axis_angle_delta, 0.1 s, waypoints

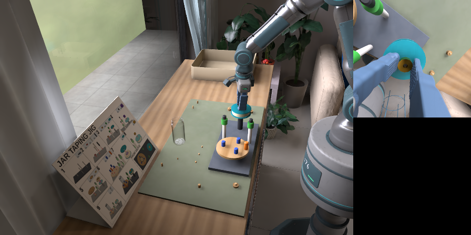R 401 -248 155, -1 -13 -99, -7 -99 13, 26. Base. Camera 677 841 856, 1 -82 -57, -100 4 -8

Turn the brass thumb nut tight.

position: -0.1 0.1 0.0; rotation: 0.11 0.22 -0.97 0.4; gripper: 1.5
base: 0.0 0.0 0.0
